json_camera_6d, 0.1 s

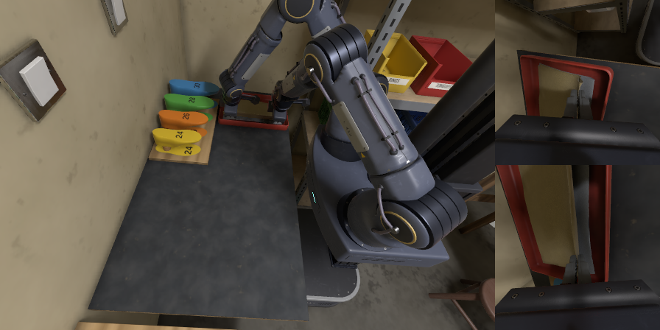R -65 -219 959, -7 19 98, -8 98 -20, 2. L 115 -201 969, -7 18 98, -8 98 -19, 2. Base. Camera 1414, 10 -62 -78
{"right": {"position": [-0.065, -0.219, 0.959], "rotation": [0.994, 0.096, 0.047, -0.084, 0.976, -0.200], "gripper": 0.002}, "left": {"position": [0.115, -0.201, 0.969], "rotation": [0.994, 0.093, 0.052, -0.081, 0.978, -0.190], "gripper": 0.002}, "base": [0.000, 0.000, 0.000]}

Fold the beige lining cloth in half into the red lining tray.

{"right": {"position": [-0.065, -0.217, 0.959], "rotation": [0.994, 0.096, 0.048, -0.085, 0.976, -0.201], "gripper": 0.022}, "left": {"position": [0.115, -0.199, 0.969], "rotation": [0.994, 0.093, 0.051, -0.082, 0.978, -0.193], "gripper": 0.022}, "base": [0.000, 0.000, 0.000]}
